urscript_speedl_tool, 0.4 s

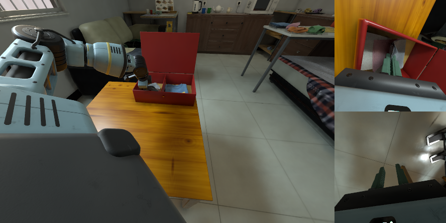R 341 529 -150, -2 100 6, -91 0 -42, 30. L -137 403 630, -2 87 49, 0 -49 87, 3. Base. Head 50 45. Camera 1016, 0 71 71, 100 0 0

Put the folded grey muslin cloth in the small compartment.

speedl(in_tool([0.000, 0.000, 0.000, 0.00, 0.00, 0.00]), a=5) # right
rq_move(185) # right
speedl(in_tool([0.003, -0.011, 0.002, 0.06, -0.03, 0.01]), a=5) # left
rq_move(255) # left
set_base([0.000, 0.000, 0.000])
set_head([0.00, 0.00])
